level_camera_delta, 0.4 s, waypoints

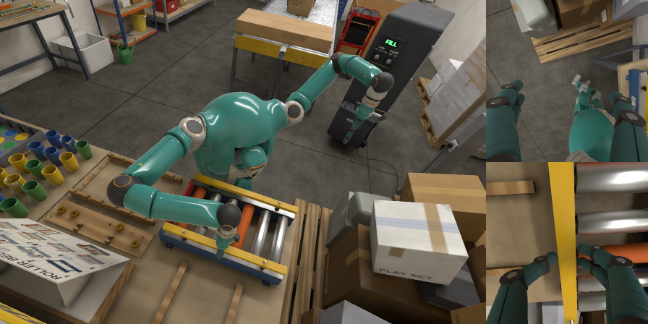R 32 804 323, 0 100 4, 31 -4 95, 30, tips 0 -24 145, 12 24 147, -12 24 146. L 552 593 772, 0 100 0, -60 0 -80, 126, tips 0 75 145, 12 -74 147, -12 -74 147. Base. Camera 930, 9 73 67, 99 -12 0

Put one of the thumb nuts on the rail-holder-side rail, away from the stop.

R500485500500500500504t500498500i500501500m500500500 L500500500
